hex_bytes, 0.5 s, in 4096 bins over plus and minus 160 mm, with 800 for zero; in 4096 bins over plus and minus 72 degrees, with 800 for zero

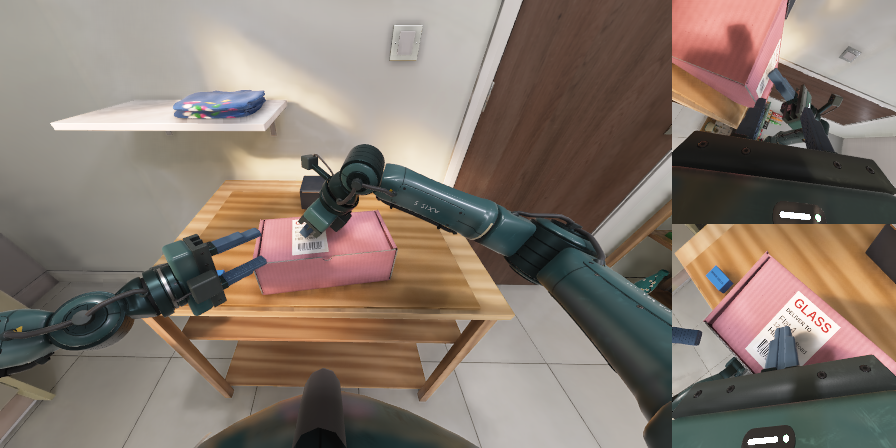R -65 323 378, -51 82 26, 45 0 89, 0. L -144 285 284, 70 11 70, -2 -99 17, 50. Base. Head -3 39. Camera 451, 0 63 78, 100 0 0

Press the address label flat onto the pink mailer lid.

71A685790805806805FFF8008008008008008008B3800800800800800
